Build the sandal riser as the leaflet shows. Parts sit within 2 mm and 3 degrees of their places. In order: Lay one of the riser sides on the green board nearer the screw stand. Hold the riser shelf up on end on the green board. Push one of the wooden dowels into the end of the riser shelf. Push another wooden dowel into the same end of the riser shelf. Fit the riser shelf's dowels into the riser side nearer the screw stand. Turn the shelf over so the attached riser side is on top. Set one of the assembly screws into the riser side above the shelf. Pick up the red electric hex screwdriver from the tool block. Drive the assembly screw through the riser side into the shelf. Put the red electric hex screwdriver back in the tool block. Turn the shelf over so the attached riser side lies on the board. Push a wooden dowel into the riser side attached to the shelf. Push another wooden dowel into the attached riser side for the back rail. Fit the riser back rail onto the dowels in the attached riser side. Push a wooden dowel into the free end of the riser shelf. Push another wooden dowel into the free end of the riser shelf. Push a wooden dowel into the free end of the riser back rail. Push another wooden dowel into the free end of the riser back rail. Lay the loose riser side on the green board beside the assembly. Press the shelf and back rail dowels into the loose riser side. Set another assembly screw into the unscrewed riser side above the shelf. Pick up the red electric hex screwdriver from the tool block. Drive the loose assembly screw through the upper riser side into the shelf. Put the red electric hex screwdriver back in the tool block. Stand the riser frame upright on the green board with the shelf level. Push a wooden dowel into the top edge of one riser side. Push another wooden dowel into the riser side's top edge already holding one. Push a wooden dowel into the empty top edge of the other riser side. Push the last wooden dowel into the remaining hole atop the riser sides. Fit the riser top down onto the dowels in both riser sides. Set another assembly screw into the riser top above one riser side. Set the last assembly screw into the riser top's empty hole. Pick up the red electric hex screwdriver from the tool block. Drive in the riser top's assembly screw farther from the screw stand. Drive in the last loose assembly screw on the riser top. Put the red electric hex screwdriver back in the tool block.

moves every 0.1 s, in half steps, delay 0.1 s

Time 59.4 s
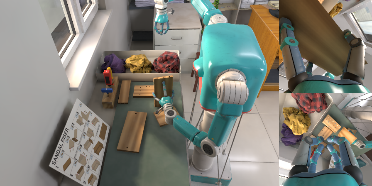C543 R526663566500600500483500401018t500484623i515500623m500516623r484500623e578621614 L524738507489500599401499489113t500563624i593500611m500437625r407500611e576730398

R502514496500496500500
R504536492500490500500
R504566486500482500500
R508590481501474502500
R509608477501468502500
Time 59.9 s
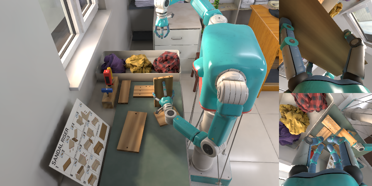C543 R526671564500600500490500400018t500484623i515500623m500516623r484500623e577623615 L524738507489500599401499489113t500563624i593500611m500437625r407500611e576730398

R510616474500468500500
R510618474500468500500
R511618476500466500500e468554495
R511618476500466500500e467554491
R513618474500466500500
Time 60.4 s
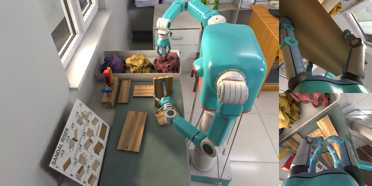C543 R528702557500600501520501402018t500484623i515500623m500516623r484500623e570637615 L524738507489500599401499489113t500563624i593500611m500437625r407500611e576729398

R513618474500468500500
R511616478498468501500
R512612480498470501500
R510600481498474501500
R509574485500480500500e486548483
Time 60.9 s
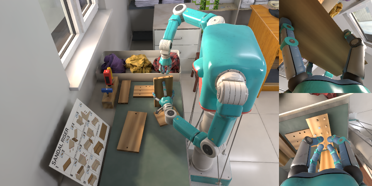C543 R531734551500600500549500413018t500484623i515500623m500516623r484500623e562656611 L524738507489500599401499489113t500563624i593500611m500437625r407500611e576730398

R505548491500488500500e490526488
R502522496500494500500
hold
hold
hold
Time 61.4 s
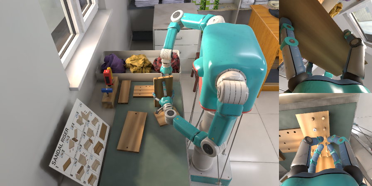C543 R532747549500600500558500418018t500484623i515500623m500516623r484500623e560663608 L524738507489500599401499489113t500563624i593500611m500437625r407500611e576729398

hold
hold
hold
hold
R500504500
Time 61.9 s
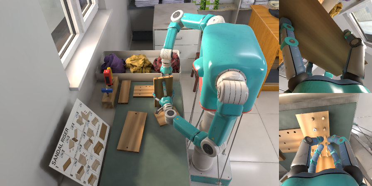C543 R532746549500600500558500418018t500484623i515500623m500516623r484500623e560663608 L524738507489500599401499489113t500563624i593500611m500437625r407500611e576729398

R499512498498500501500
R500524497
R500528497
R500526497
R500522497
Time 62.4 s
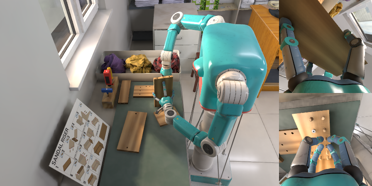C543 R532751548500600500558500418018t500484623i515500623m500516623r484500623e560666608 L524738507489500599401499489113t500563624i593500611m500437625r407500611e576729398

R500516500
R500508500
hold
hold
hold
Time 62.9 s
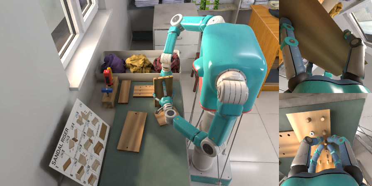C543 R532755548500600500558500418018t500484623i515500623m500516623r484500623e559669607 L524738507489500599401499489113t500563624i593500611m500437625r407500611e576729398

Rt500505500i496500500m500496500r504500500
hold
Rt500505500i495500500m500496500r504500500
Rt500505500i495500500m500496500r505500500
Rt500505500i495500500m500496500r505500500
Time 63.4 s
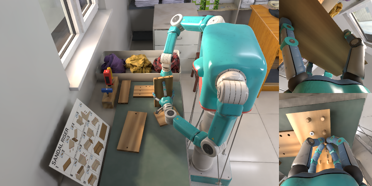C543 R532755548500600500558500418010t500489623i512500623m500512623r487500623e560669607 L524738507489500599401499489113t500563624i593500611m500437625r407500611e576729398

Rt500505500i495500500m500496500r505500500
Rt500501500m500499500r505500500
Rt500503498i496500498m500496498r504500498
Rt500507496i491500494m500491495r509500495
Rt500510494i486500491m500486492r513500491
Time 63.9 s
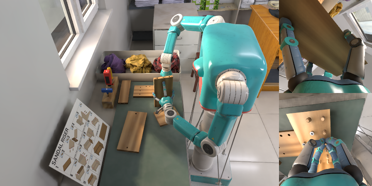C543 R532755548500600500558500418005t500492624i509500624m500511624r491500624e560669607 L524738507489500599401499489113t500563624i593500611m500437625r407500611e576729398

hold
hold
hold
Rr512500493
R500496500
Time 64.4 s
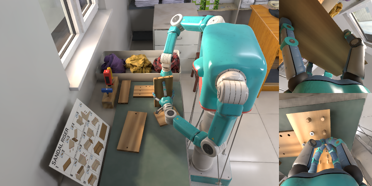C543 R532755548500600500558500418003t500493623i508500623m500510623r492500623e560669607 L524738507489500599401499489113t500563624i593500611m500437625r407500611e576729398

R500488500
R500474500
R500456497500498500500
R496438493
R489420480500494500500e482452497
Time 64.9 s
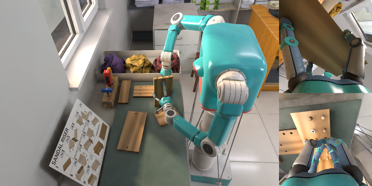C543 R532750548500600500558500419003t500493623i508500623m500510623r492500623e560666608 L524738507489500599401499489113t500563624i593500611m500437625r407500611e576729398

R483404470502490499500e472442492
R478392461503486500500e464440478
R475386451503484500500
R474386443503484500500
R473390439502484499500
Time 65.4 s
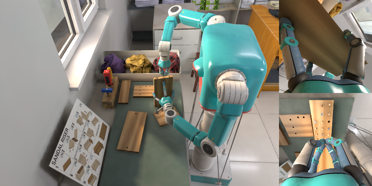C543 R527724539499600501566501425003t500493623i508500623m500510623r492500623e552651604 L524738507489500599401499489113t500563624i593500611m500437625r407500611e576729398

R471394433500482500500
R469402427500480500500
R467416419499478498500
R469438414499480498500
R474470423496482498500i487501492m500486492r512501493
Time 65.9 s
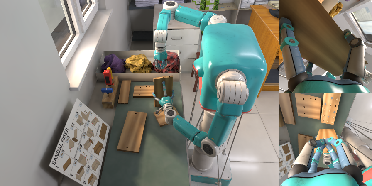C543 R520698520499600502578502438003t500493623i508500623m500510623r492500623e540638589 L524738507489500599401499489113t500563624i593500611m500437625r407500611e576729398

R479498442496486498500
R486512467497492500500
R494516487498496501500
hold
hold
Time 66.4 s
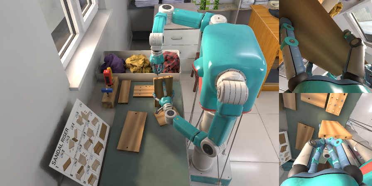C543 R515696507500600500585500447003t500493623i508500623m500510623r492500623e533639577 L524738507489500599401499489113t500563624i593500611m500437625r407500611e576729398

hold
hold
Ri487501493r512501494
Ri487501493r512501494
R501500502i487501493r512501493
Ri487501493r512501493
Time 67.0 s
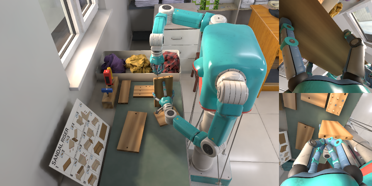C543 R515697507500600499585500447003t500493623i508500623m500510623r492500623e533639577 L524738507489500599401499489113t500563624i593500611m500437625r407500611e576729398

Ri487501493r512501493
Ri487501493r512501493
Ri487501493r512501493
Ri487501492r512501493
R502500499i487502492r512502493
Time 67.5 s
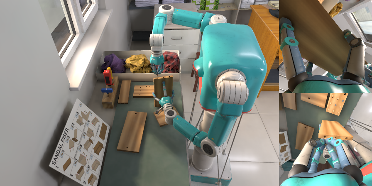C543 R515697507500600499585500447003t500493623i508500623m500510623r492500623e533639577 L524738507489500599401499489113t500563624i593500611m500437625r407500611e576729398

R500502497i487502492r512502493
R499508496i487502493r512502493e498498494
R499510496i487502493r512502493
R500512497i487502493r512502493
R500514500t500508496i487502492r512502493
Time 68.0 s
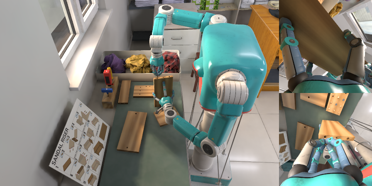C543 R515699506500600499585500447003t500493623i508500623m500510623r492500623e533639576 L524738507489500599401499489113t500563624i593500611m500437625r407500611e576730398

R500514500i487502492r512502493
R500510500i487502492r512502493
R503506500t500508495i487502492r512502492
R503504500i487502493m501486492r512502493
R503504500i488502493m501486492r512502493
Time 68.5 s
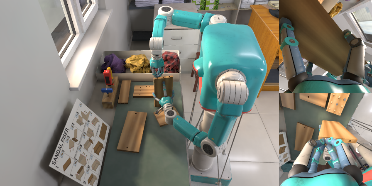C543 R514702506500600499584500447003t500493623i508500623m500509623r492500623e533641576 L524738507489499599401499489113t500563624i593500611m500437625r407500611e576730398

Ri488502493m501487492r512502493
Ri488502492m501487492r512502493
Ri488502492r512502493
Rt500505498i492501496m500491496r508501496
R503500500t500501499i498500499m500498499r502500499
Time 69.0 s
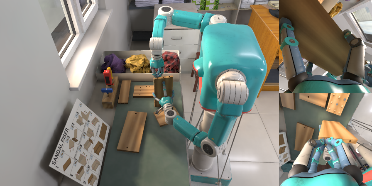C543 R514702506500600499584500446003t500493623i508500622m500509622r492500622e533641576 L524738507489499599401499489113t500563624i593500611m500437625r407500611e576730398

R503498500t500499500i501500500m500501500r499500500
R503494500t500498500i502500500m500502500r498500500
R503486500t500497500i503500500m500503500r497500500
R502480499m500503500
R502480499t500498499i502500500m500501500
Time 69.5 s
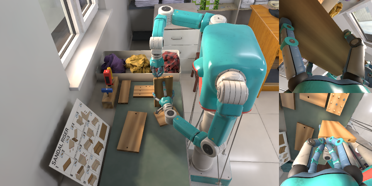C543 R515700506500600499585500447009t500490623i511500623m500512623r489500623e533641576 L524738507489500599401499489113t500563624i593500611m500437625r407500611e576730398

R500484500t500498500i502500500
R498488501t500498500r499500500
R500492500m500500501
hold
Rm500501500
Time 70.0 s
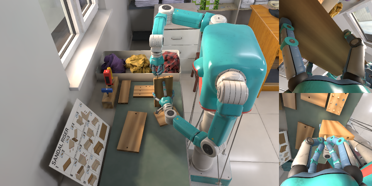C543 R515698506500600499585500447012t500487623i513500623m500513623r487500623e533639576 L524738507489500599401499489113t500563624i593500611m500437625r407500611e576730398

R501498502
Rt500505500i496500500m500495500r504500500
hold
Rt500505500i496500500r505500500
Rt500505500i495500500m500494500r505500500
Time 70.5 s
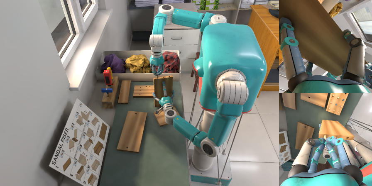C543 R515698506500600499585500447005t500491623i510500623m500510624r490500623e533639576 L524738507489500599401499489113t500563624i593500611m500437625r407500611e576730398

Rt500505500i495500500m500494500r505500500
Rt500505500i495500500r506500500
Rt500502499i496500499m500496498r503500499
R500500500t500507497i492500496m500490495r509500496
R500506500t500507496i491500495r509500495
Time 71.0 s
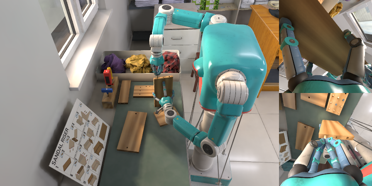C543 R515698506500600499585500447001t500493625i508500625m500507625r492500625e533639576 L524738507489500599401499489113t500563624i593500611m500437625r407500611e576730398

R503518500
R504528502i492500496
R505542503t500509495i489500494m500487493r512500493
R507552505
R507554505
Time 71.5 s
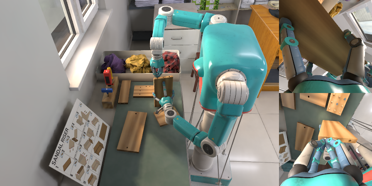C543 R515703506499600499584500446000t500494624i506500623m500506624r494500623e533641577 L524738507489500599401499489113t500563624i593500611m500437625r407500611e576729398

R508548506i489500495r512500494
R505534506 L500506500
R496496501500500500500t500512494i489500494m500485492r515500493 L498498501500500500500
Rt500513493i487500493m500484491r517500491
Rt500514493i486500492m500482490r517500491
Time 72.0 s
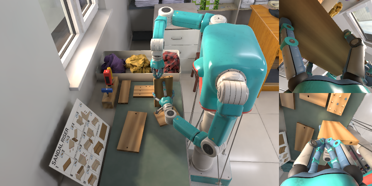C543 R514704506498600499585501447000t500493625i506500623m500507625r492500624e533643577 L524738507489499599401500489113t500563624i593500611m500437625r407500611e576730398

Rt500514493i484500491m500481489r518500490
Rt500514492i483500489m500480487r519500488
R500500500t500509495i490500494m500487493r512500493
R500496500t500501499i499500499m500498499r502500499
R500490500t500498500i503500501m500502500r499500500
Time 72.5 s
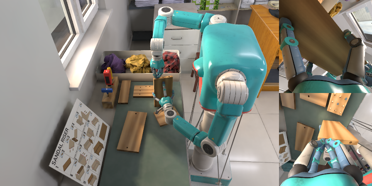C543 R515704506498600499585501447000t500493625i504500622m500506625r492500625e533642577 L524738507488499599401500488113t500563624i593500611m500437625r407500611e576730398

R500484500t500497500i504500501m500503500r497500500
R500478500t500496500i505500501m500504500r495500500
R500478500t500492499i510500500m500509499r491500499
R500484500r493500499
Rt500496499m500505499
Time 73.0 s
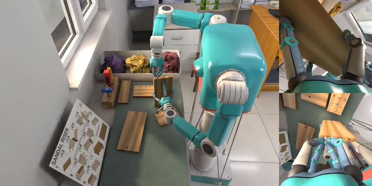C543 R514700506498600499585501447012t500487624i511500623m500512624r487500624e533640577 L524738507489499599401499489113t500563624i593500611m500437625r407500611e576730398

Rt500499499r498500500
hold
hold
R505494516
R510490538
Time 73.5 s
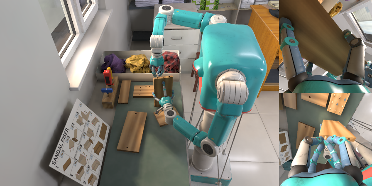C543 R514699506498600499585501447018t500484623i516500623m500516624r484500623e533640577 L524738507489499599401499489113t500563624i593500611m500437625r407500611e576730398

R519496567500500497500
R528512591
R534540599502500499500
R537566596
R537586586502500499500
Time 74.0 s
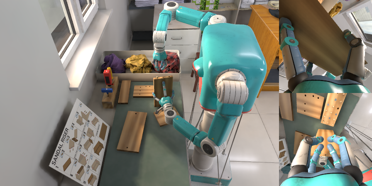C543 R521704527499600499585500447018t500484623i516500623m500516624r484500623e543641594 L524738507489499599401499489113t500563624i593500611m500437625r407500611e576730398

R535596577
R534602570e551542546
R533606566 Le500500500
R528604560
R524596555
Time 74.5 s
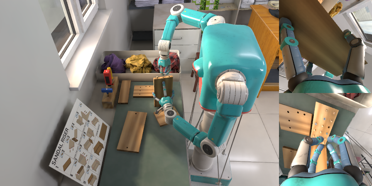C543 R529732547500600499584499446018t500484623i516500623m500516624r484500623e558653608 L524738507489499599401499489113t500563624i593500611m500437625r407500611e576730398

R520574540502500499500
R513546525
R506520511
R503504503
hold
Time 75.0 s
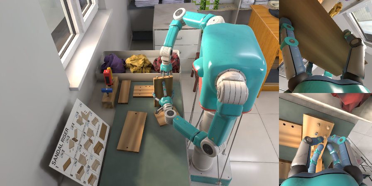C543 R533746555501600500584499446018t500484623i516500623m500516624r484500623e564661612 L524738507489499599401499489113t500563624i593500611m500437625r407500611e576730398

hold
hold
hold
R499496498
hold
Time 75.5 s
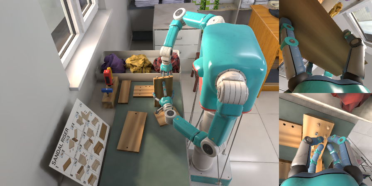C543 R533746555501600500584499446018t500484623i516500623m500516624r484500623e564661612 L524738507489499599401499489113t500563624i593500611m500437625r407500611e576730398

hold
hold
R502506499
R503514500
R503524500500498503500
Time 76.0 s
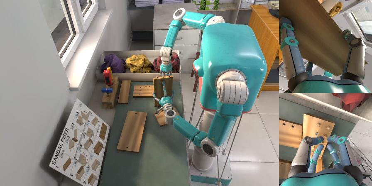C543 R533747555501600500584499446018t500484623i516500623m500516624r484500623e564661612 L524738507489499599401499489113t500563624i593500611m500437625r407500611e576730398

R501528502
R503528500
R501522502
R501516502
R500508500
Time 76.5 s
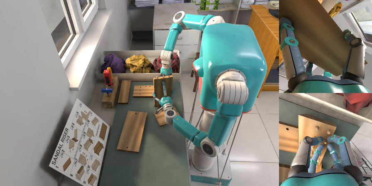C543 R533754555500600500585500447018t500484623i516500623m500516624r484500623e564666611 L524738507489499599401499489113t500563624i593500611m500437625r407500611e576730398

hold
hold
R502498499
hold
hold
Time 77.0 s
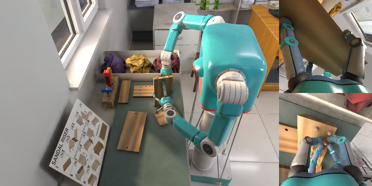C543 R533755555499600500585500447018t500484623i516500623m500516624r484500623e564667611 L524738507489499599401499489113t500563624i593500611m500437625r407500611e576730398

hold
Rt500505500i496500500m500494499r506500500
hold
Rt500505500i495500500m500494499
Rt500505500i495500500m500495500r506500499
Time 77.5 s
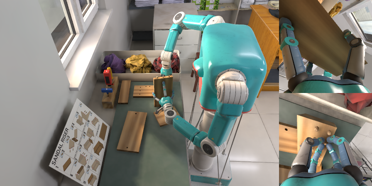C543 R533755555499600500585500447010t500488623i513500623m500511623r488500624e564667611 L524738507489499599401499489113t500563624i593500611m500437625r407500611e576730398

Rt500505500i495500500m500495500r506500499
Rt500505500i495500500m500495500r506500500
Rt500502499i498500499m500498499r502500499
Rt500505497i494500496m500493496r506500496
Rt500508494i489500493m500488492r511500492
Rt500510494i486500492m500485491r514500491
